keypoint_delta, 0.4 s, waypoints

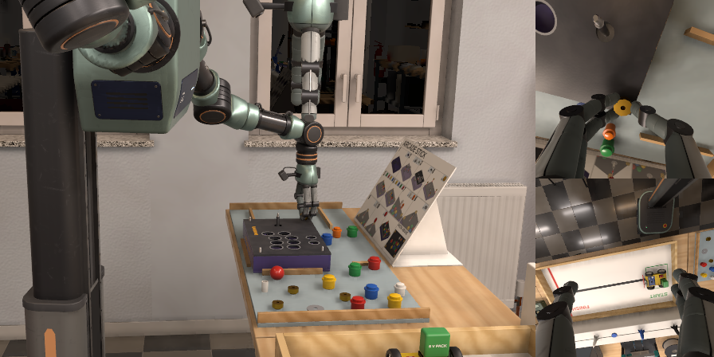R 53 115 906, 0 100 0, 2 0 100, 126, tips 0 -75 146, 12 74 147, -12 74 147. L 118 569 1963, 0 100 0, -35 0 94, 12, tips 0 15 144, 12 -14 145, -12 -14 145. Base. Camera 649, 1 23 97, 100 -2 0

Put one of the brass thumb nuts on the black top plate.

R501500500499500500499500500 L503500499522500489477500515t500471484i500524488m500526487 B500500500
